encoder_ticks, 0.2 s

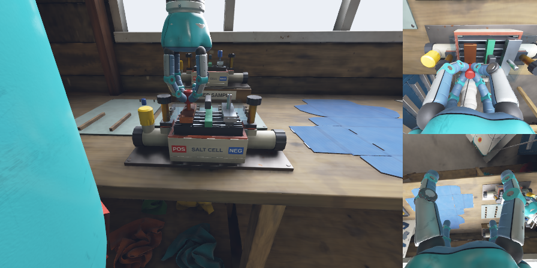R joints 113 18 -52 66 101 -116 -12, 417 29 359, 0 0 -100, 0 100 0, 126, tips 0 -73 123, 72 0 123, 0 72 123, -72 0 123. L joints 52 92 -44 139 -83 87 66, 303 338 123, -1 0 -100, 100 8 -1, 10, tips 0 12 122, 11 0 122, 0 -12 123, -12 0 122. Torso joints 392. Base. Head 53 28. Camera 132 72 205, 54 70 -47, 79 -61 0
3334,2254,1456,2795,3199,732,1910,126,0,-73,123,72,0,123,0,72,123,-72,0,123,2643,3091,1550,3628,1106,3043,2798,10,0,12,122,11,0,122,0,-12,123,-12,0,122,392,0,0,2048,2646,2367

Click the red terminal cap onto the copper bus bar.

3334,2254,1456,2794,3199,732,1909,126,0,-73,123,72,0,123,0,72,123,-72,0,123,2642,3088,1549,3629,1102,3043,2800,8,0,13,122,11,0,122,0,-12,123,-12,0,122,392,0,0,2048,2646,2366
